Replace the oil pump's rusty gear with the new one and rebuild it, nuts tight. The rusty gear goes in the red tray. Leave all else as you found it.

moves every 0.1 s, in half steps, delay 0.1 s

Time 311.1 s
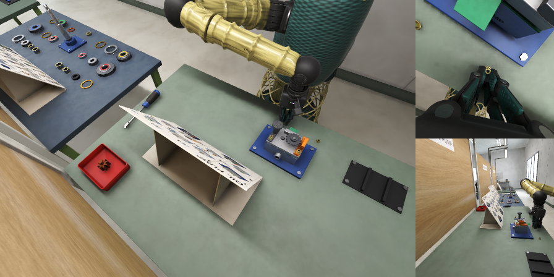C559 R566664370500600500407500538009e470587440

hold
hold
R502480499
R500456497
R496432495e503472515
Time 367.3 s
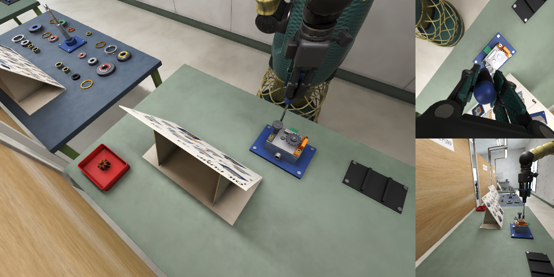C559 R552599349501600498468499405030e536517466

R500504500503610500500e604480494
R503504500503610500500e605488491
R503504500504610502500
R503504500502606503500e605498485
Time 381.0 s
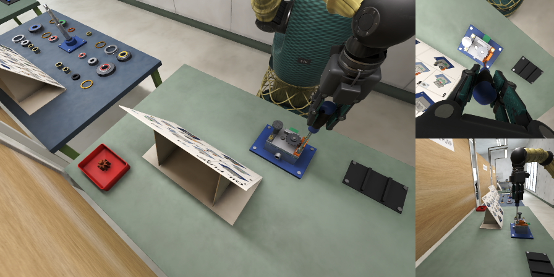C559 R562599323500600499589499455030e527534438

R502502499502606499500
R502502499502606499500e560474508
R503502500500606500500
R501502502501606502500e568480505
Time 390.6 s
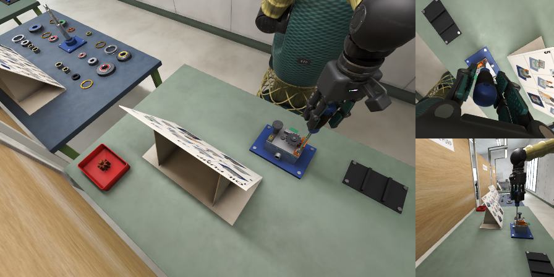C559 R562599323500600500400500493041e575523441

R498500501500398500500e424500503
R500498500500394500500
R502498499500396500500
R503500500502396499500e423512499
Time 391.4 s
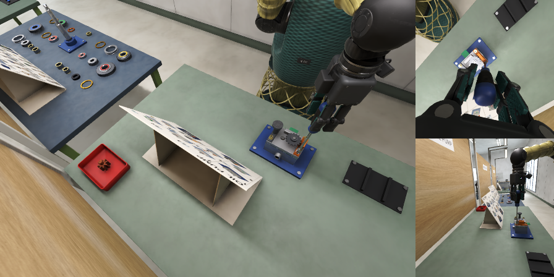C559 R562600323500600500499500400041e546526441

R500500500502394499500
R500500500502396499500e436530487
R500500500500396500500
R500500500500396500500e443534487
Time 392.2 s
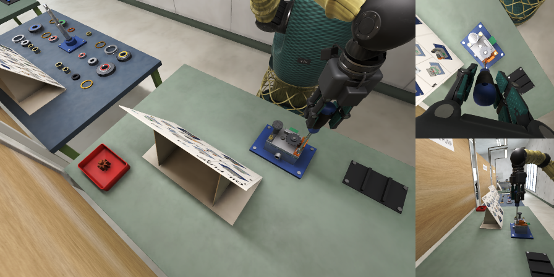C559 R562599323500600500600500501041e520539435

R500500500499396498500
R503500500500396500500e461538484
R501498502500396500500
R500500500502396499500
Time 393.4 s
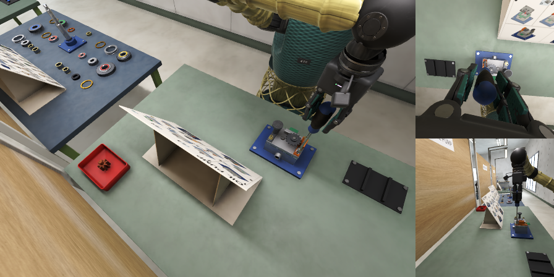C559 R562600323500600500429500570041e501563425

hold
hold
R500500500500500500460
R503500500500500500460
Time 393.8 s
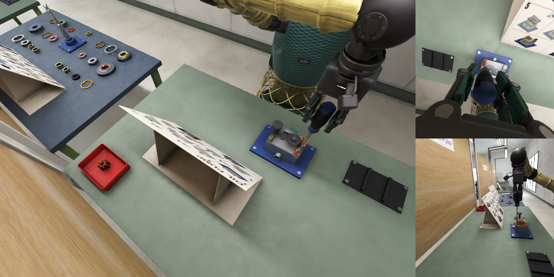C559 R562600323500600500423500564041e501564424

R503498500500500500460
hold
R500500500500508500500
R500500500500544500500
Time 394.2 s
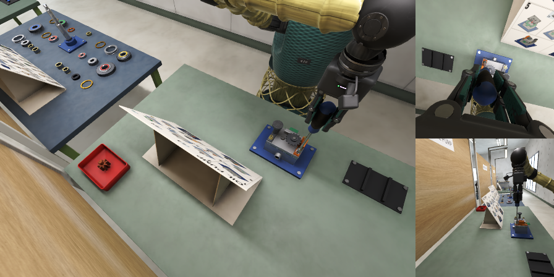C559 R562600323500600500423500564030e501563424

R500500500500582500500e513476511
R503500500501600502500
R500500500501606502500e521466515
R500500500500606500500
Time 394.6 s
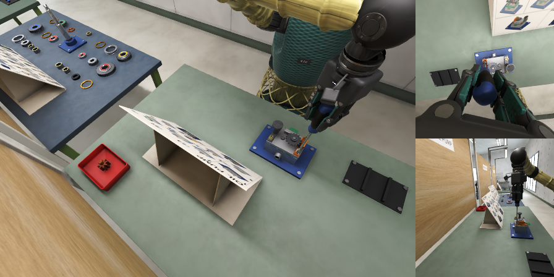C559 R562600323500600500464500593030e504559427

R500500500500604500500e523466515
R503500500501604502500
R502500499501604502500e532462514
R500500500501604502500
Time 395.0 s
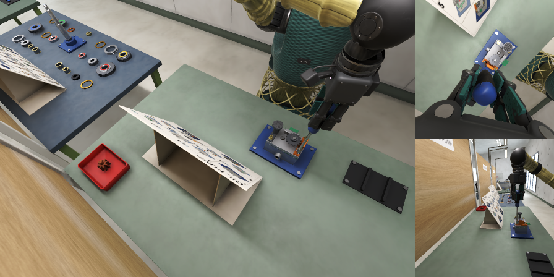C559 R562600323501600499542500591030e508551430

R498500501501604502500e535464514
R501500502501606502500
R501500502503606500500e539464514
R501500502503604500500
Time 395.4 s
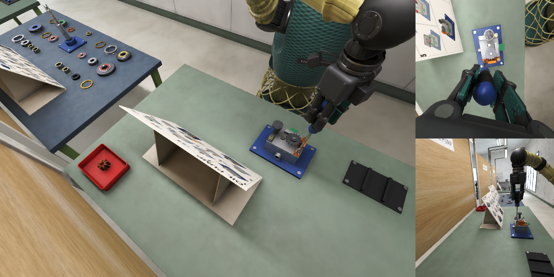C559 R562599323500600499594500534030e516543434

R503502500501604502500e547466513
R503502500501604502500
R500502500501604502500
R500502500500606500500e554468513
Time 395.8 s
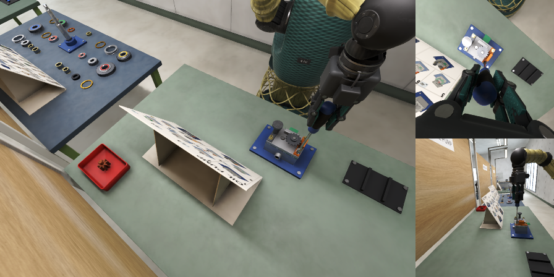C559 R562599323500600500590500457030e525535437

R500502500501606502500
R502502499501604502500e562472507
R502502499502604503500
R501502502502604503500e571476506
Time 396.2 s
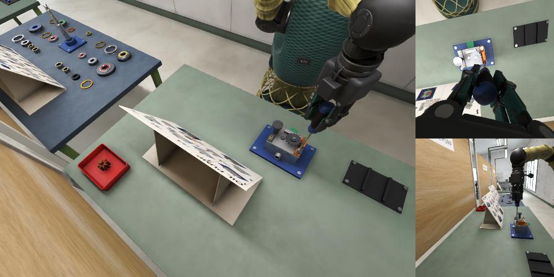C559 R562599323501600500533499406030e537529440

R501502502502604503500
R498502501502604503500
R500502500502606503500e578488498
R501502502504606502500
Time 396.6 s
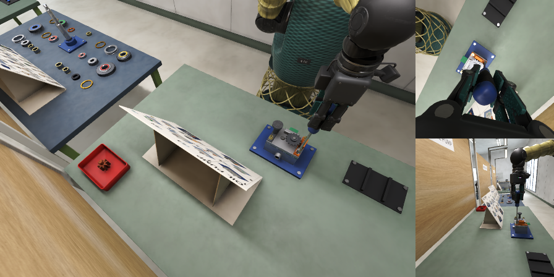C559 R562599323501600499456500410030e553524442

R500504503504604502500
R501504502504604502500e579500493
R503504500504598502500
R501502502503560500500
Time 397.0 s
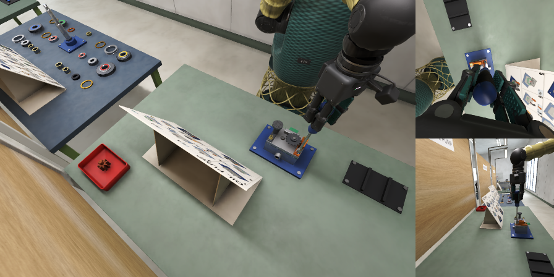C559 R562599323501600499405500469030e569522442

R501502502501520502500
hold
hold
R500502500503500500512
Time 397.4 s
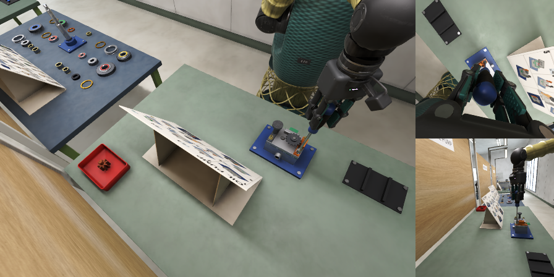C559 R562599323500600499400500495030e575523441

hold
hold
hold
R500500500500492500500
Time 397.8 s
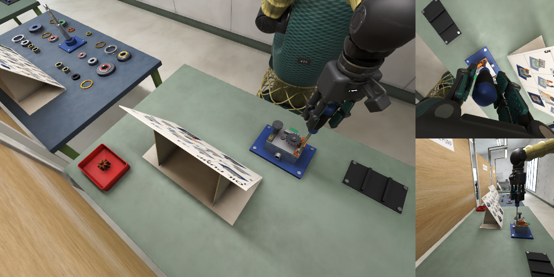C559 R562600323500600500400500495042e575523441

R500500500500456500500
R500500500500416500500e436496507
R500498500499398498500
R500498500499396498500
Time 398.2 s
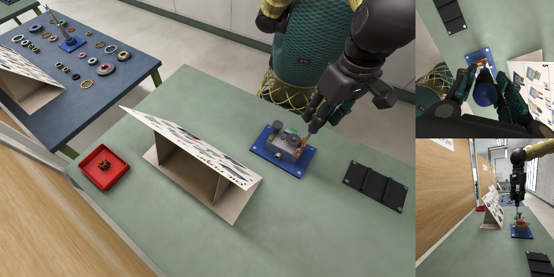C559 R562600323500600500407500463042e568523441

R503500500500396500500e422510502
R503500500500396500500
R497500500502396499500
R500498500502394499500e427520494
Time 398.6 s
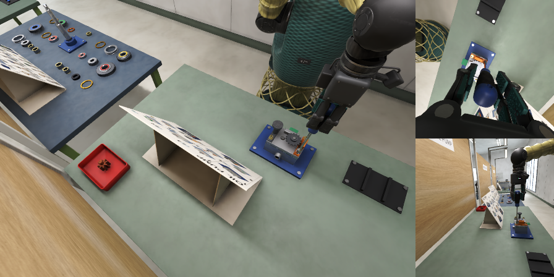C559 R562600323500600500460500408042e552524441

R502500499499394498500
R500500500499396498500
R501500502500396500500e436530490
R503500500502396499500
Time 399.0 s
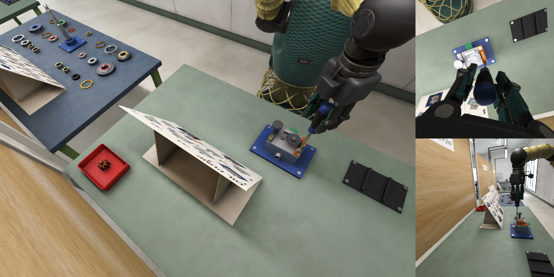C559 R562599323500600500538500408042e537529440

R500500500502396499500
R500498500500396500500e445534485
R501500502500396500500
R499502498500396500500
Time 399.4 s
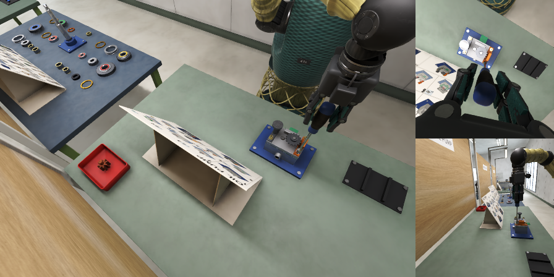C559 R562599323500600500592500462042e525536437

R500500500500394500500e456538483
R503498500502396499500
R500500500502396499500
R500502500500396500500e463538483
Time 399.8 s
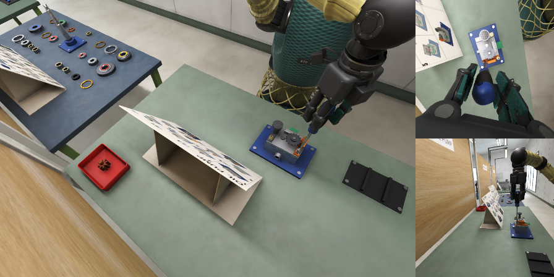C559 R562599323500600500592500539042e515544433

R502500499500396500500
R500500500500394500500e470540482
R503500500500394500500
R500500500500396500500e474538484
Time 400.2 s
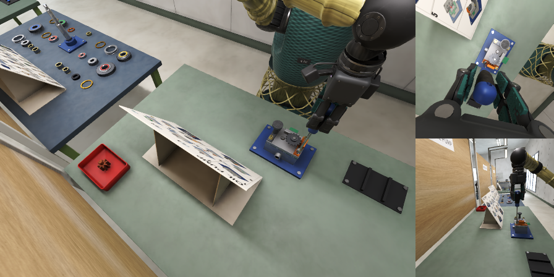C559 R562600323500600500537500593042e508552430

R500498500500396500500
R500502500502396499500e479536481
R501500502500396500500
R500500500500402500500e484534485
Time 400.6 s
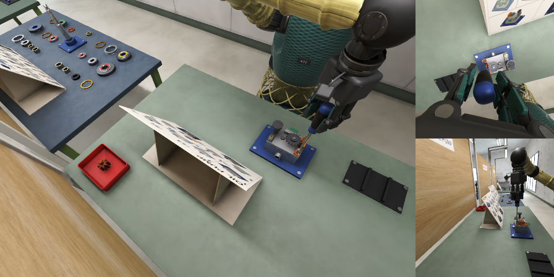C559 R562599323500600500460500592042e503560426

R500500500500438500500
R502500499
hold
hold
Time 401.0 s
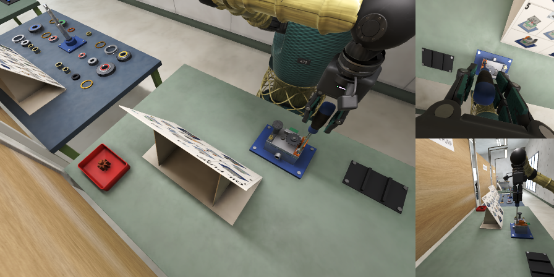C559 R562600323500600500423500563042e501564424

R500500500500500500460
R500500500500500500460
R500500500500500500461
hold
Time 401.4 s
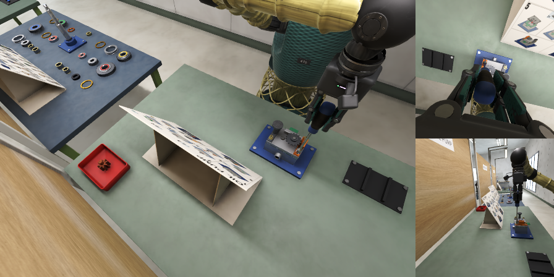C559 R562599323500600500423500563027e501564424

R502500499500508500500
R503500500500544500500
R501500502500584500500e513474511
R501500502500602500500
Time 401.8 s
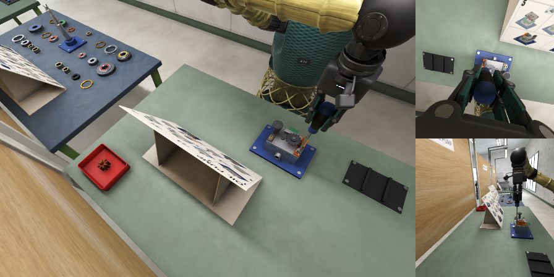C559 R562599323500600500432500574027e502562425

R500500500502604499500e519466513
R502500499501604502500
R502500499501604502500e527466513
R501500502501604502500
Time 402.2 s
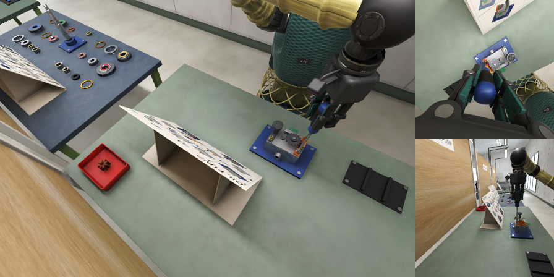C559 R562599323501600500503500600027e505555428

R500500500501606502500e528466515
R500502500503606500500
R500502500503604500500
R501502502501604502500e538462515
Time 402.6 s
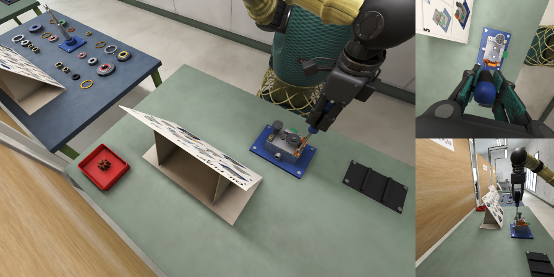C559 R562599322501600499574500568027e511548432

R501502502501604502500
R500502500503606500500e542466514
R500502500503606500500
R503502500501604502500e551466513
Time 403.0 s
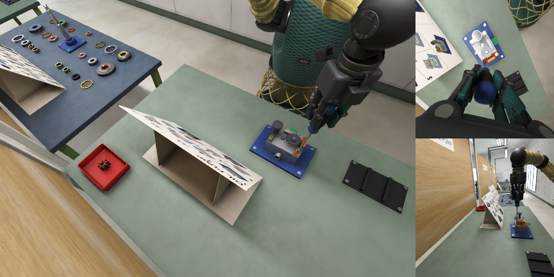C559 R562599323501600499600499495027e519539436

R503502500502604503500
R500502500502604503500e557468511
R500502500501604502500
R500502500501606502500
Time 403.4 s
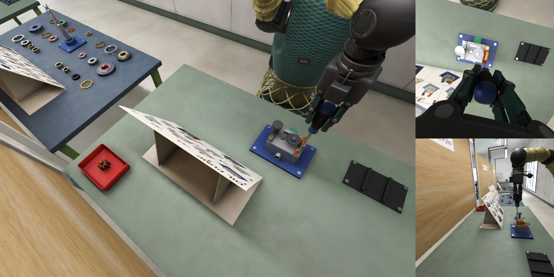C559 R562599323501600499567499426027e530532439

R501502502502606503500e568474505
R503502500504604502500
R498504501504604502500
R500504503504604502500e574484501
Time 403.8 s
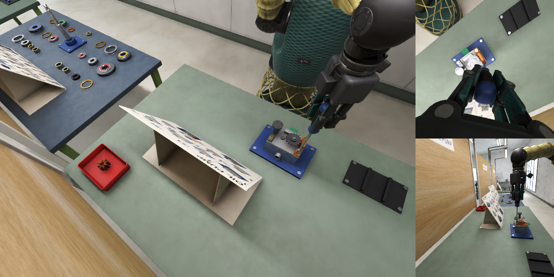C559 R562599322501600499494499400027e544526441

R501504502504604502500
R500504500503604500500
R501504502501604502500e576494497
R503504500502606503500
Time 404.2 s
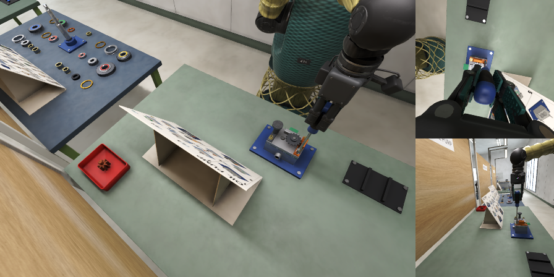C559 R562599323501600500425501434027e560523442

R500504500502598503500
R502504499502560503500e547502493
hold
R498504501501502502500
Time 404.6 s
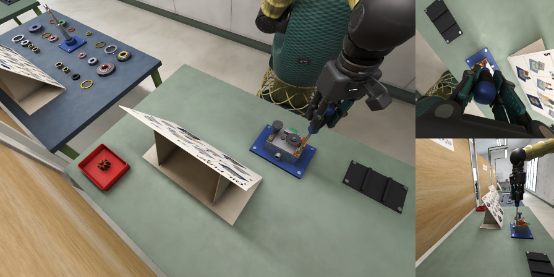C559 R562599323501600500400501494027e573523441

hold
R500504500501498502515
hold
hold
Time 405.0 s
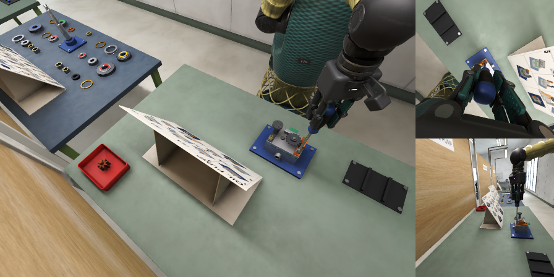C559 R562599323501600499400501496030e573523441

R501498502
hold
R501502502
R502506499500492500500
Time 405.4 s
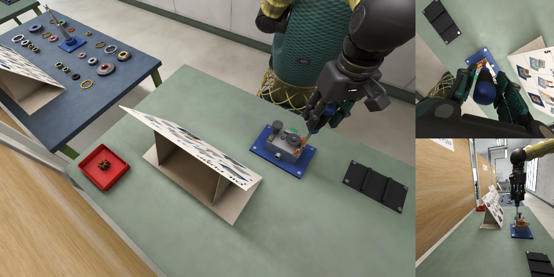C559 R562599323500600500400500495042e573523441

R502504499500456500500
R500500500500418500500
R498498501500398500500e425502505
R500500500500396500500
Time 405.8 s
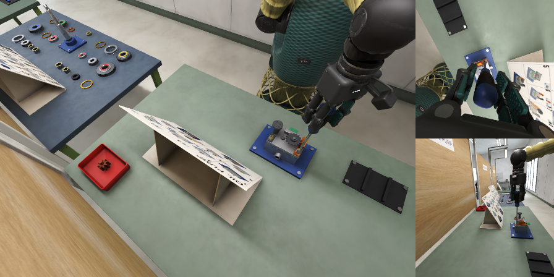C559 R562600323500600500407500464042e568523441

R500500500500396500500
R501500502502396499500e422512497
R501500502500394497500
R499500498499394498500
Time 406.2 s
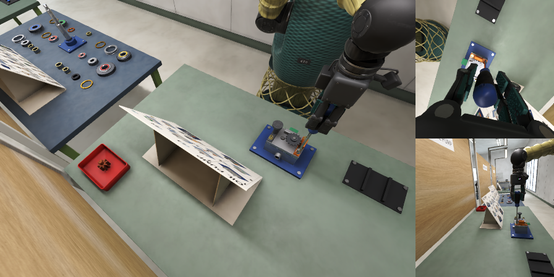C559 R562600323499600500460500408042e551524441

R502500499500396500500e431526493
R503498500500396500500
R497500500502396499500
R500500500502396499500e439532487
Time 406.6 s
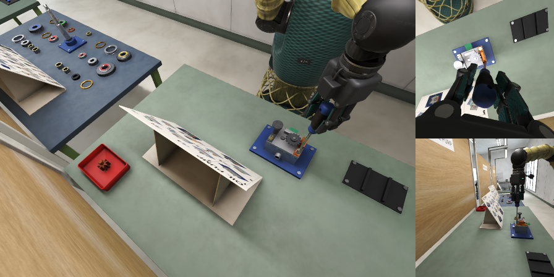C559 R562600323500600500538500408042e536529440

R503500500500396500500
R500500500500396500500e445534485
R501498502500396500500
R502500499502396499500
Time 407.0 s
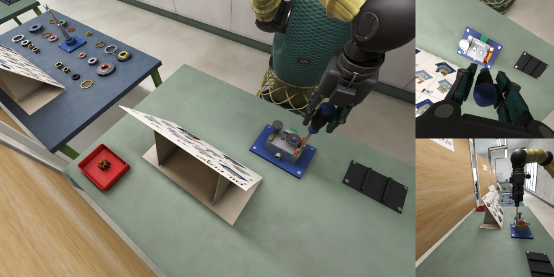C559 R562600323499600500592500462042e524536437

R502500499502396499500e456540483
R502500499500394500500
R498502501500394500500e461540484
R501500502500396500500
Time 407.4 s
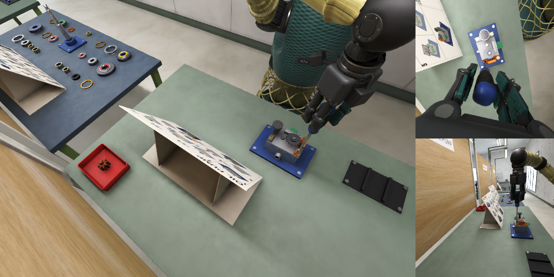C559 R562600323500600500592500539042e515544433

R502500499500396500500e467540482
R500500500500396500500
R500500500502396499500e473538483
R500500500502396499500
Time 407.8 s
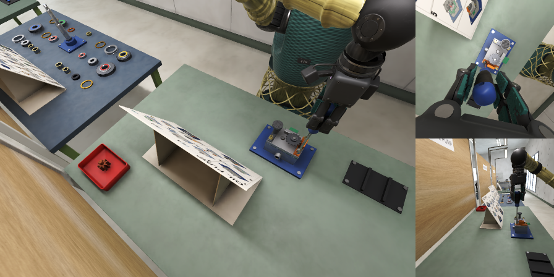C559 R562600323500600500537500593042e507552430

R502500499500396500500e477538482
R503500500500396500500
R501500502500394500500e481536484
R500500500500402500500
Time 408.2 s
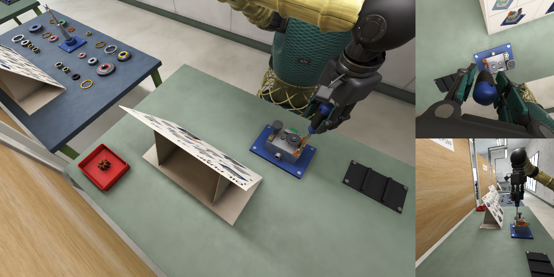C559 R562600323500600500460500592042e503560426

R499502498500440500500
R500500500500478500500
hold
hold
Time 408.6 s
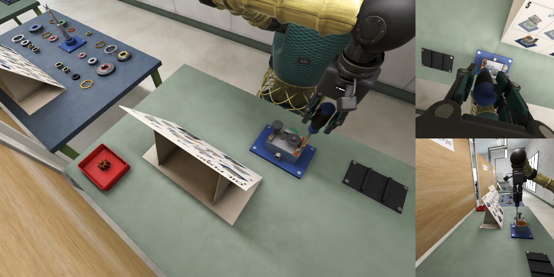C559 R562600323500600500423500563042e501564424

R500500500500502500460
R502500499500502500460
R503500500500500500460
R501500502500500500469
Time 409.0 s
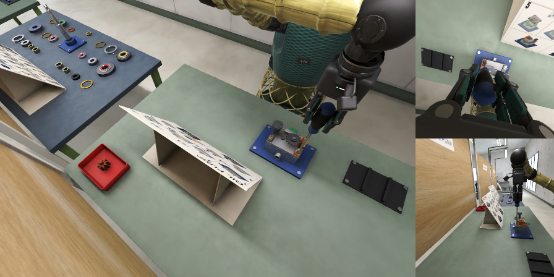C559 R562600323500600500423500564031e501564424

R500500500500508500500
R500500500500542500500e505492504
R500500500500580500500
R501500502500600500500e515470514
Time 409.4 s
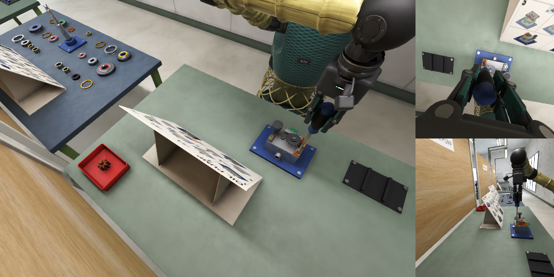C559 R562600323500600500432500573030e501563424

R503500500501602502500
R502500499501602502500e522466514
R500500500501602502500
R500500500501602502500e526464516
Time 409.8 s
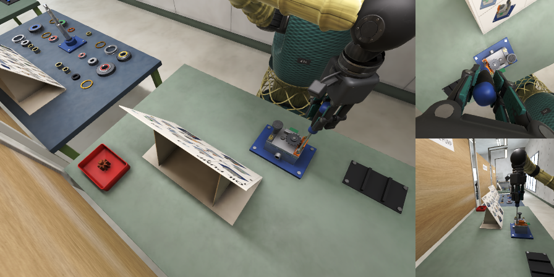C559 R562600323500600500501500600030e505556428

R501500502501602502500
R501500502500602500500e529464516
R501500502500602500500
R500500500503602500500e534466513
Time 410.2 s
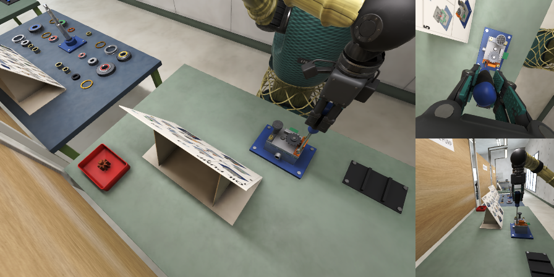C559 R562600323500600499571500571030e510548432

R502502499503604500500
R502502499501604502500e539464514
R501502502501604502500
R500502500501606502500e548466515
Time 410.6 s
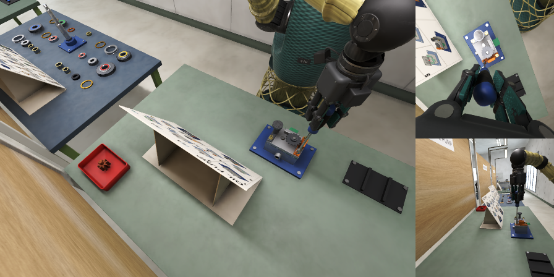C559 R562600323501600500600499502030e518541435

R500502500501608502500
R500502500501608502500e555466512
R500502500501608502500
R500502500501608502500e560468511
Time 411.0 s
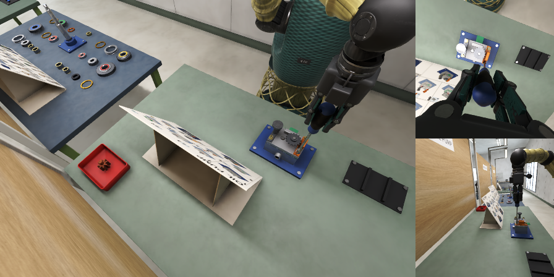C559 R562600323501600500574499433031e528534438

R501502502501608502500
R500502500501610502500
R501502502501604502500e568478505
R500502500501570502500
